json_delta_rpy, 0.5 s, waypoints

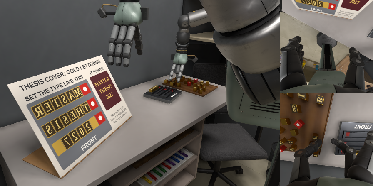R 374 -554 926, 0 5 -100, 5 100 5, 23, tips 0 -21 145, 23 102 129, 0 20 147, -23 103 129. L 408 50 1179, 0 0 -100, 0 -100 0, 126, tips 0 76 145, 23 -74 147, 0 -74 147, -23 -74 147. Base. Camera 147 613 1316, 35 -85 -39, -92 -38 1

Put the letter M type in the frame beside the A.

{"right": {"position": {"x": -51.4, "y": -51.2, "z": 1.3}, "rotation": {"roll": -0.2, "pitch": 0.0, "yaw": -41.8}, "thumb": {"thumb_x": 0.0, "thumb_y": 0.3, "thumb_z": 0.1}, "index": {"index_x": 0.0, "index_y": 0.1, "index_z": -0.1}, "middle": {"middle_x": 0.0, "middle_y": -0.1, "middle_z": -0.1}, "ring": {"ring_x": 0.0, "ring_y": -0.4, "ring_z": 0.3}}, "left": {"position": {"x": 0.1, "y": 0.7, "z": 0.2}, "rotation": {"roll": -0.1, "pitch": -0.1, "yaw": 0.0}}, "base": {"forward": 0.0, "left": 0.1, "turn_left": 0.0}}
